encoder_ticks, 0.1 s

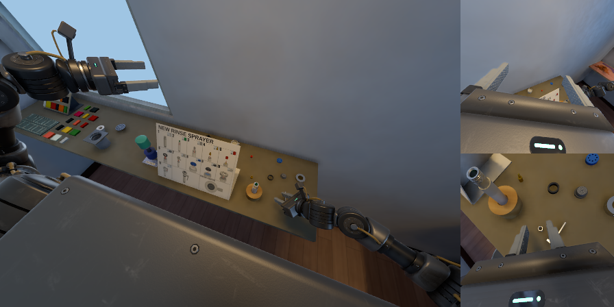R joints 31 41 -72 113 -26 -39 -122, 430 -108 912, 40 51 -76, 79 -61 0, 36. L joints 1 64 48 134 -67 10 -83, 446 395 1381, 79 -57 -25, -59 -81 -2, 110. Torso joints 916. Camera 118 25 1602, 55 20 -81, 34 -94 0
2400,2518,1231,3332,1752,1606,664,36,2065,2780,2598,3575,1289,2163,1100,110,916

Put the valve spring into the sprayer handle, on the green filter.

2390,2517,1229,3308,1770,1631,641,36,2064,2780,2599,3577,1289,2163,1101,110,916
